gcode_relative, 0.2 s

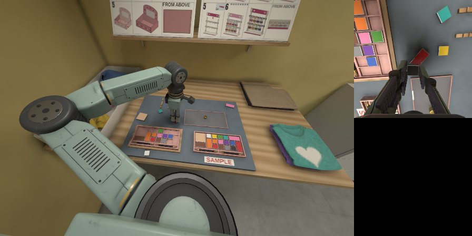R 643 67 872, 1 0 -100, 100 -7 1, 23. Base. Camera 233 10 1344, 64 8 -76, 13 -99 0

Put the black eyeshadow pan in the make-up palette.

G91 G1 X-45.5 Y6.2 Z-0.1 A0.1 B-0.3 C1.5 S0.0
